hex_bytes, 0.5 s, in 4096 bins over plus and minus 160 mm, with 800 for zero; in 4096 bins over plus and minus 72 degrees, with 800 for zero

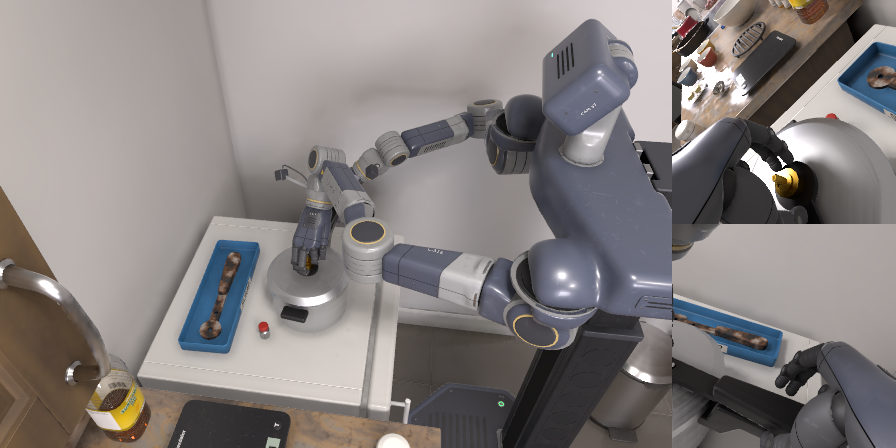R -40 890 984, -24 92 -31, -95 -17 26, 44, tips 15 17 125, 23 76 125, 7 76 125, -10 40 66, -21 39 60. L -85 882 817, 0 100 0, 32 0 95, 44, tips 15 -18 124, 24 -76 126, 6 -76 125, -10 -40 66, -21 -39 60. Base. Camera 1894, -1 68 73, 100 2 0

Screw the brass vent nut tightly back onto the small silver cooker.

80A8048038008008008A38008008008008008008008008008008008008008008008117F77F08008008008A9800800800800800800800800800800800800800800800800800800
